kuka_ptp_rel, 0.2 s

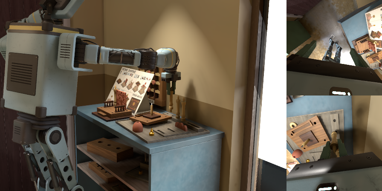R joints 89 50 -83 65 84 -87 -55, 550 -439 172, 1 -1 -100, 94 -34 1, 23. L joints 126 62 -85 118 116 -108 88, 334 293 422, 0 0 -100, 46 -89 0, 110. Torso joints 511. Base. Camera -1262 -1600 610, 78 59 -21, 60 -80 0

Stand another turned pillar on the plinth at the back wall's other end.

R: PTP_REL {A1 -0.07, A2 3.13, A3 0.69, A4 10.67, A5 -0.13, A6 -1.50, A7 7.44}
R: GRIP(0.0)
